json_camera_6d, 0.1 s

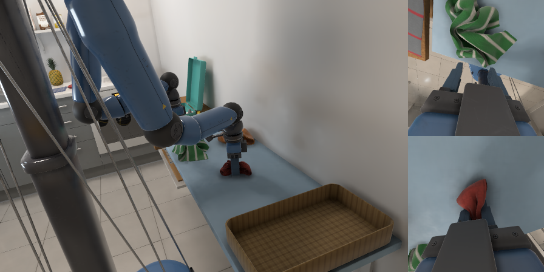R 118 125 999, 11 91 40, -9 41 -91, 25. L -113 -12 1145, 11 91 40, 50 30 -81, 60. Base. Camera 540, -11 -91 -40
{"right": {"position": [0.118, 0.125, 0.999], "rotation": [0.990, -0.064, -0.127, -0.090, 0.409, -0.908], "gripper": 0.025}, "left": {"position": [-0.113, -0.012, 1.145], "rotation": [0.861, -0.289, 0.418, 0.496, 0.299, -0.815], "gripper": 0.060}, "base": [0.000, 0.000, 0.000]}

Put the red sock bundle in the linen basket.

{"right": {"position": [0.118, 0.120, 0.996], "rotation": [0.991, -0.072, -0.111, -0.072, 0.407, -0.910], "gripper": 0.024}, "left": {"position": [-0.113, -0.012, 1.145], "rotation": [0.861, -0.289, 0.418, 0.496, 0.299, -0.815], "gripper": 0.060}, "base": [0.000, 0.000, 0.000]}
